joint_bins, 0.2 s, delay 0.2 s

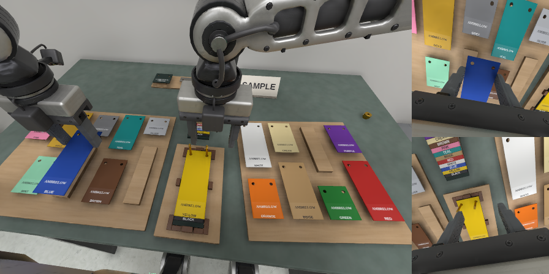R joints 107 12 -100 108 -76 78 -87, 337 19 87, 1 1 -100, 0 -100 -1, 65. L joints 77 79 -69 133 94 -98 55, 310 292 83, 0 0 -100, 1 -100 0, 57. Torso joints 359. Base. Head 6 52. Camera 114 9 376, 62 7 -78, 11 -99 0

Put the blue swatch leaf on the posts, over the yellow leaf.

129 152 125 126 128 133 102 151 133 94 125 130 129 125 163 124 126 128 128 128 128 128
